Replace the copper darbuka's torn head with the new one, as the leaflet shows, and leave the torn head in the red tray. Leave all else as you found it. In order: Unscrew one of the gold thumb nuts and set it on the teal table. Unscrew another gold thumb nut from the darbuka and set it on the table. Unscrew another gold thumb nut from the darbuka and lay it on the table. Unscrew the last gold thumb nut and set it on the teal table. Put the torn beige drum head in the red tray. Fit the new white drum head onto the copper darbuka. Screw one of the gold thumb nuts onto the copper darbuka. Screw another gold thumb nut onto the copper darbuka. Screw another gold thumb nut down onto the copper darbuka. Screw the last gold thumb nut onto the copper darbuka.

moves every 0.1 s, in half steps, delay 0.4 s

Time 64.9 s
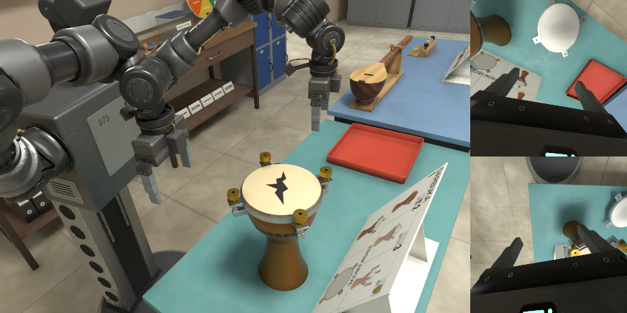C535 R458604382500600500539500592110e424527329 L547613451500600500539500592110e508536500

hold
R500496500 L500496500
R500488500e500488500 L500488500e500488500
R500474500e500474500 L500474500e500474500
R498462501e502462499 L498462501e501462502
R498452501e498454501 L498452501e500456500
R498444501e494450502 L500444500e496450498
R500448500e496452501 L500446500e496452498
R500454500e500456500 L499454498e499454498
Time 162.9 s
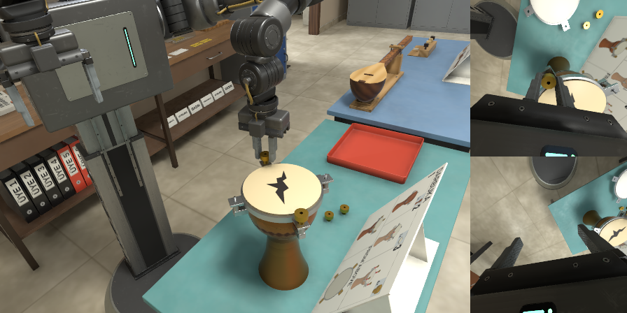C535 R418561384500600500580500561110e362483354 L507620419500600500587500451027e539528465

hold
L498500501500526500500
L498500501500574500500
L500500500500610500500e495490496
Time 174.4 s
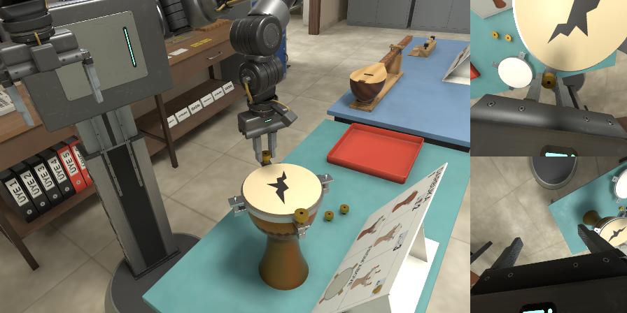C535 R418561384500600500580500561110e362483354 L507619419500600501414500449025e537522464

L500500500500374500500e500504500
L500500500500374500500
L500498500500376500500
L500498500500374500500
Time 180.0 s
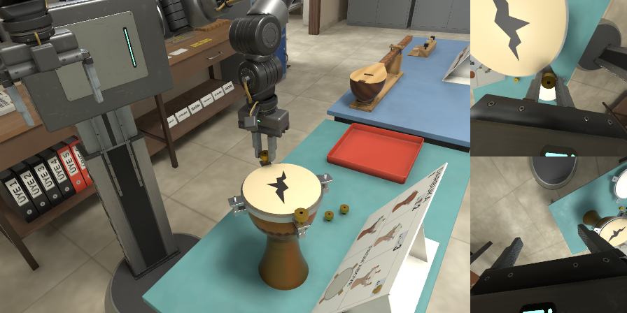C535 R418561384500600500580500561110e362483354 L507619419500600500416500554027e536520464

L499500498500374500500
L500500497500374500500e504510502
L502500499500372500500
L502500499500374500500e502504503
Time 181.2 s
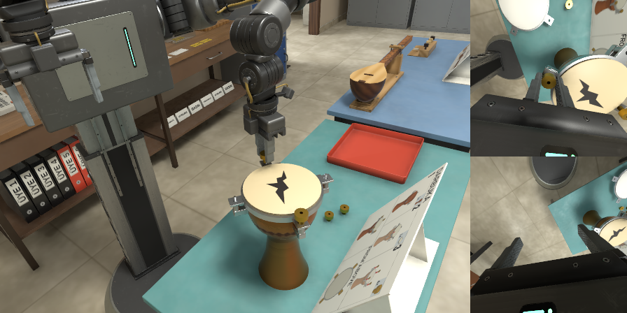C535 R418561384500600500580500561110e362483354 L507619419500600501558501419027e538526465

L500500500498398501500
L500498500498446501500
L500496500
L500492500
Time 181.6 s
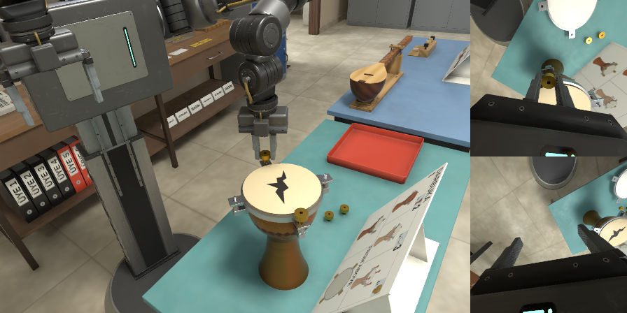C535 R418561384500600500580500561110e362483354 L507619419500600501598500482027e538525464

L499490498
L499488498
L500490500
hold
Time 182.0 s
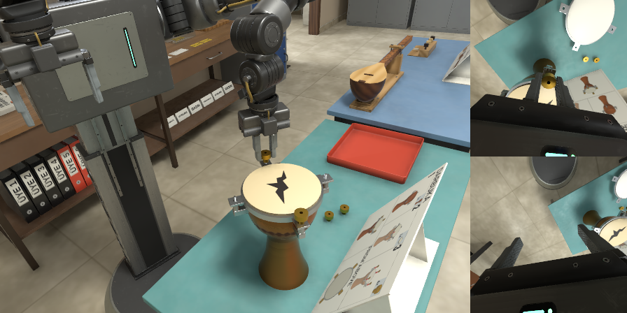C535 R418561384500600500580500561110e362483354 L507619419500600500596500527027e539526465

hold
hold
L498476501
L502456503
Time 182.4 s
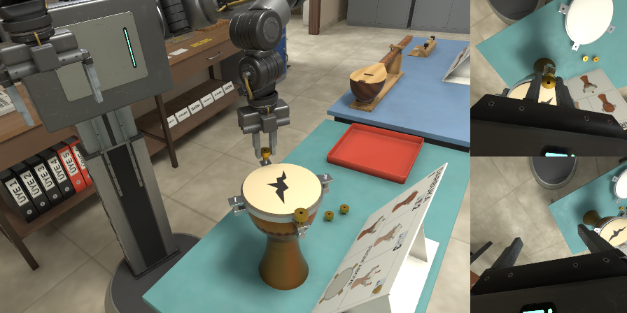C535 R418561384500600500580500561110e362483354 L507617419500600500596500527027e538524466

L518448511502510499500e499458526
L538458524502522499500e501450542
L564476540500534500500e510464564
L582498554500546500500
L591532560500556500500
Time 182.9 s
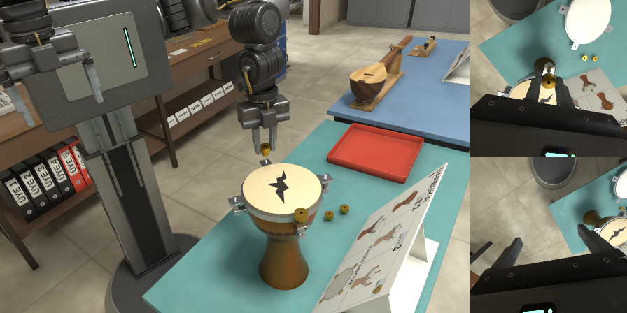C535 R418561384500600500580500561110e362483354 L508612419500600500596500527027e538522467

L590562558500564500500
L584588553502566499500
L574600547500566497500
L565606541499566498500e519576533
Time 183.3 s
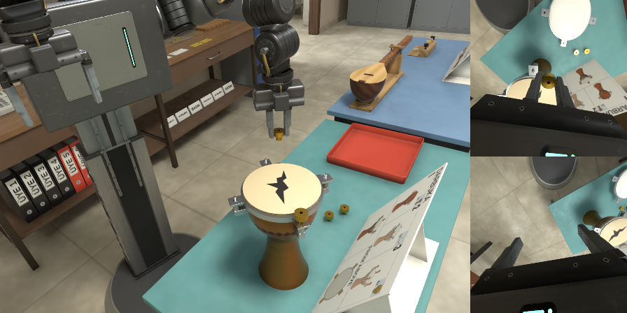C535 R417561384500600500580500561110e362483354 L519607426500600500600500505027e540516479

L560612541499564498500e518590534
L558616539499562498500e514592532
L557618537499562498500e509586523
L556616536499562498500e502574513
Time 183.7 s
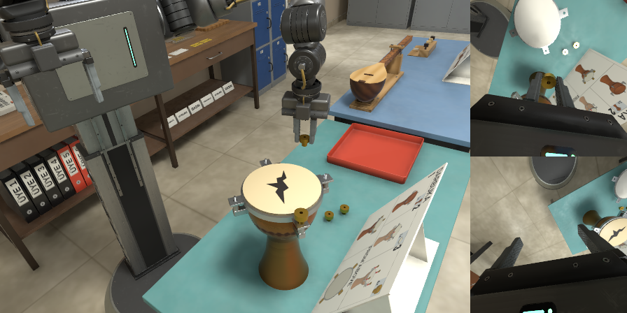C535 R418561384500600500580500561110e362483354 L536623437499600501592501461027e546527490

L555616534499562498500e499576508
L551618532499558498500e496578501
L546618528499550498500e492572486
L531614522499536498500
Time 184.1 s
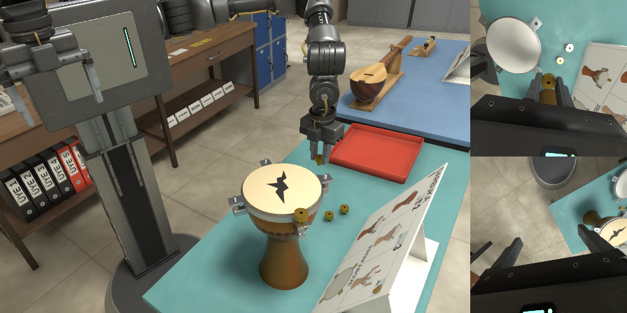C535 R418561384500600500580500561110e362483354 L548646445499600500566501425027e549544496

L517602510499520498500
L504580502499508498500
L498558497
L498538497
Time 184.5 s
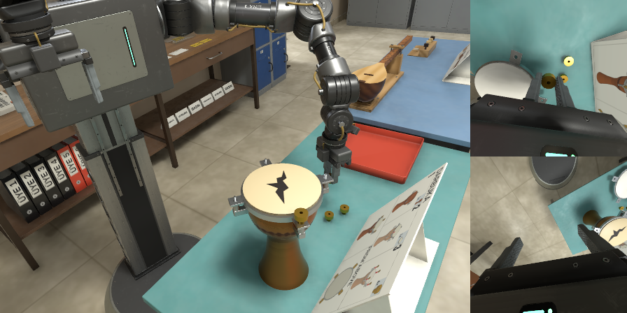C535 R418561384500600500580500561110e362483354 L559670452499600501532501405027e548559495

L499528498
L499516498
hold
L499500498
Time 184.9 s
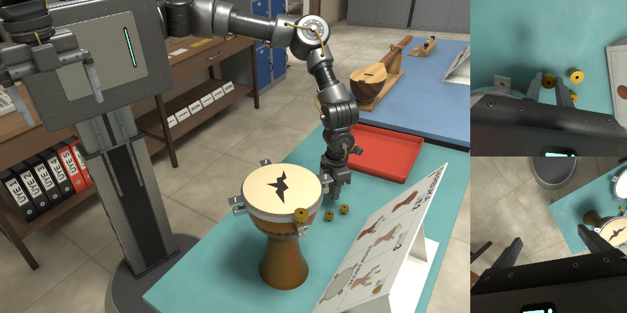C535 R418561384500600500580500561110e362483354 L561686453500600500523500403027e545570490

hold
hold
L498500501500500500517
hold
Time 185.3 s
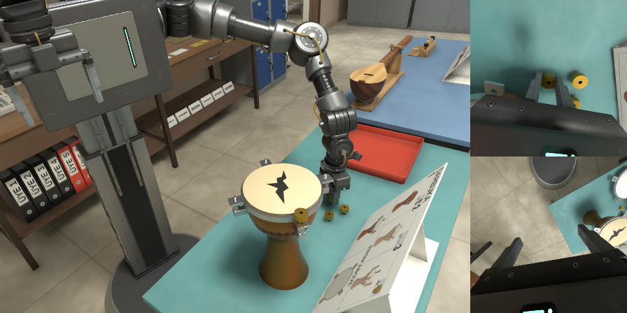C535 R418561384500600500580500561110e362483354 L561691453500600500523500403027e544574489

L500500500
hold
L500486500
L500466500
L500434497500504500500
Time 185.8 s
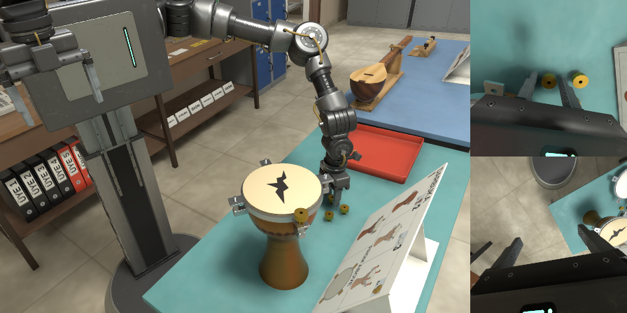C535 R418561384500600500580500561110e362483354 L561691453500600500523500403044e544574489

L496406495500510500500e518426524
L492384486500526500500e516416525
L485376473500548500500e513426521
L480374460501568502500e508430504
